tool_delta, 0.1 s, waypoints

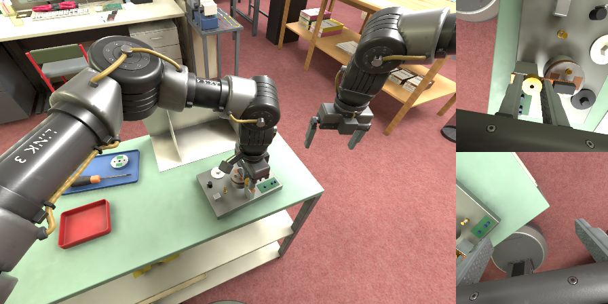R 280 446 418, 0 100 0, 100 0 -4, 110. L 62 549 364, 0 100 0, -40 0 92, 24. Base. Camera 648, 0 76 66, 100 0 0

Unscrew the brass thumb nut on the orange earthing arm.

R501500499500500500500 L500501501500500446476 B500500501
